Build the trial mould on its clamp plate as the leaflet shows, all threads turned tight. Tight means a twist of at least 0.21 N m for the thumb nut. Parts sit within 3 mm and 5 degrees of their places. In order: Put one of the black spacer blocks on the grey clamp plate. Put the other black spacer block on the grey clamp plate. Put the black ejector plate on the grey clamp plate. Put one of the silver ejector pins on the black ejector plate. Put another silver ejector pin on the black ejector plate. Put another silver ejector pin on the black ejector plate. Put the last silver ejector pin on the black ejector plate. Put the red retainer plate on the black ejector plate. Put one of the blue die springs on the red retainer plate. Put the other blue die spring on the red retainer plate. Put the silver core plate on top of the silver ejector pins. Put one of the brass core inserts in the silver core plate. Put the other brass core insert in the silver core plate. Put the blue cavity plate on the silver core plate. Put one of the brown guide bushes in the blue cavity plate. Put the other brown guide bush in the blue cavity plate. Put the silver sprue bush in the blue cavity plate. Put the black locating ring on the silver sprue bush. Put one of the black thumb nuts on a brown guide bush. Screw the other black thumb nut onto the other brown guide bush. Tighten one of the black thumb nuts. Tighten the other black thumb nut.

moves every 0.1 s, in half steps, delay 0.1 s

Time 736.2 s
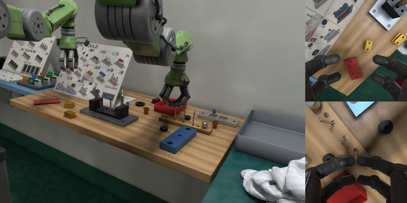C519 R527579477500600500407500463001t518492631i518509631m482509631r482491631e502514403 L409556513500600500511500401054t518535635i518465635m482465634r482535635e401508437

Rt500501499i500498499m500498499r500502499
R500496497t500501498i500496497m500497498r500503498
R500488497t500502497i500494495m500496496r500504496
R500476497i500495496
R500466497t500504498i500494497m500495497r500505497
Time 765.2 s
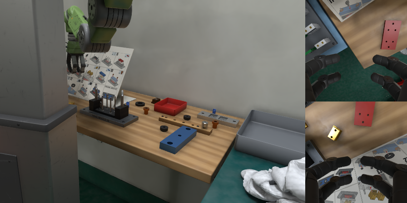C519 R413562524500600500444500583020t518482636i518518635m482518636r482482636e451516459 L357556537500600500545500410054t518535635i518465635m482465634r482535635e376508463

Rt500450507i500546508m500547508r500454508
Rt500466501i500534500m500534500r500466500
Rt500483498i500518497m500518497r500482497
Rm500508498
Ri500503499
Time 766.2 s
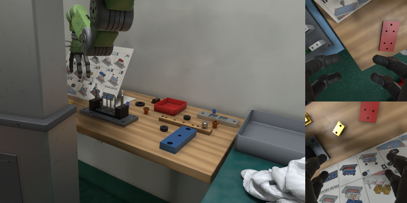C519 R419560522500600500443500582107t518439647i518563647m482564647r482437647e454519457 L360560533500600500545500411054t518535635i518465635m482465634r482535635e377510460

R604468465501492498500i500489500m500489500r500511500 L558556446
R606468466500492497500t500504500i500487500m500488500r500513500 L558560446
R607468464500492497500t500506500i500487500m500488500r500513500 L557562443
R608466465500492497500t500508500i500488500m500488500r500512500 L556564445
R609466468500490497500t500508500i500488500m500488500r500512500 L551566448
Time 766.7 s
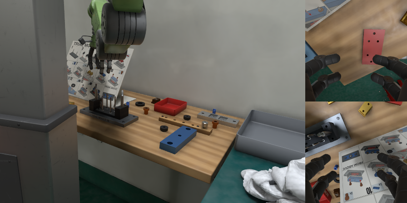C519 R445552513501600502437499578082t518447647i518545646m482547647r482455646e467519446 L375575520500600500545500410054t518535635i518465635m482465634r482535635e383518445

R609466471501490496500t500508500i500488500m500488500r500512500 L543564458
R609468474501492496500t500508500i500488500m500488500r500512500 L531558471
R607470477500492497500t500509500i500488500m500488500r500512500 L518544484
R596474481500492497500t500510500i500488500m500488500r500512500 L506524492
R578478485500494497500t500512500i500488500m500488500r500512500
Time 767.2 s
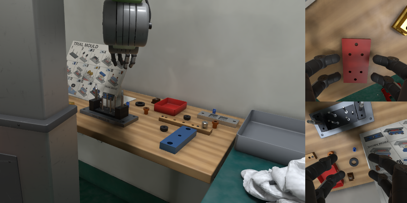C519 R472544507502600503431499572052t518460647i518528646m482530647r482472646e478512435 L383590512500600500545500411054t518535635i518465635m482465634r482535635e385524435

R554486489t500512500i500495500m500493500r500505500
R537494491500498497500t500512500i500495500m500495500r500505500
R536500493500496497500t500512500m500496500
R541502494t500505498i500490497m500490497r500510497
R539502495501498498500t500501500i500499500m500499500r500501500
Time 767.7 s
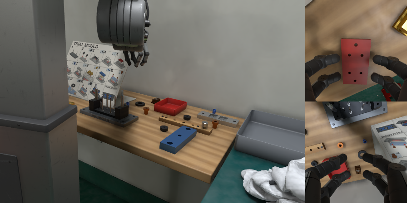C519 R485542505503600503428500570025t518478647i518519646m482520647r482481646e483510432 L383590512500600500545500410054t518535635i518465635m482465634r482535635e385524435

R538502494501498498500t500501500i500499500m500499500r500501500
R543504493501496498500t500512497i500487495m500486495r500513495e511486489 Le499502502
R561506494501496498500t500501501i500502501m500501501r500498501
R583506494501494498500t500500501i500504501r500496501
R602510493501492498500t500496502m500509503
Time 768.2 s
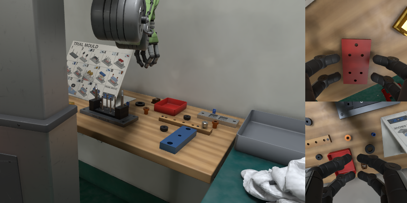C519 R498543504504600504426500568012t518484645i518511644m482511645r482489644e486508430 L383590512500600500545500410054t518535635i518465635m482465634r482535635e385524435

R611510495501492498500
R612512496502492497500
R614510498502492497500
R614510498502492497500
R614510500504492498500
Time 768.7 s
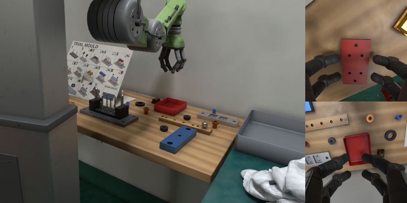C519 R527546504504600506422500562021t518481647i518518646m482518647r482482646e494509433 L383590512500600500545500410054t518535635i518465635m482465634r482535635e385525435

R612510504502490497500
R613510508502490497500
R611510511502492497500
R613510512502492497500
R610510512502492497500e562476531 Le500502503
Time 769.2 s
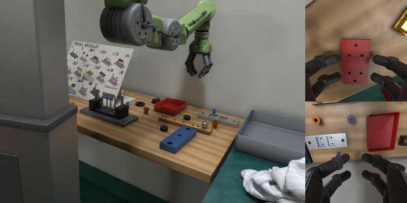C519 R556550506504600507417499556021t518481647i518518646m482519647r482482646e508508440 L383590512500600500545500410054t518535635i518465635m482465634r482535635e385525435

R607514513504492498500
R597522512504494498500
R569532509
R539534505
R513522503
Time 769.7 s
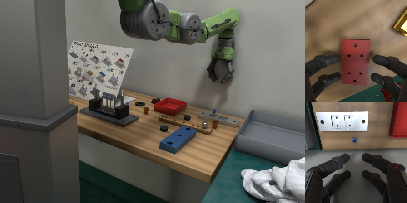C519 R580556509504600509414499551021t518481647i518518646m482519647r482482646e524502447 L383590512500600500545500410054t518535635i518465635m482465634r482535635e385525435

R502504501
hold
hold
hold
hold
R496500499
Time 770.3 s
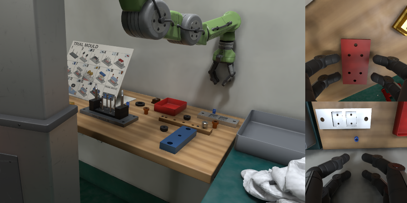C519 R581558509505599509414499552021t518481647i518518646m482519647r482482646e525503447 L383590512500600500545500410054t518535635i518465635m482465634r482535635e385525435

R494500501 L497500500
hold
hold
hold
L498514499e499514502
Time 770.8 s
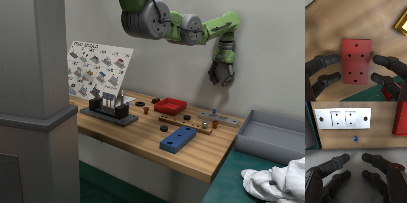C519 R580558509505599509414499552021t518481647i518518646m482519647r482482646e524503447 L383590512500600500545500410054t518535635i518465635m482465634r482535635e385525435

L497526498
R497498498 L497528498
L497520500
L498520499
L498518496
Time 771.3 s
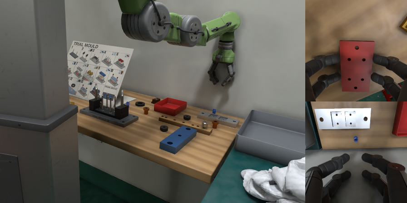C519 R580558509505599509414500552021t518481647i518518646m482519647r482482646e524504447 L383596512500600500545500410054t518535635i518465635m482465634r482535635e385528435

L500512497
Lt500499500m500501500r500499500
Lt500498500i500501500r500499500
hold
Lt500495500i500506499m500507499r500493499
Lt500488497i500518495m500518495r500482495
Lt500480493i500528489m500528489r500471489
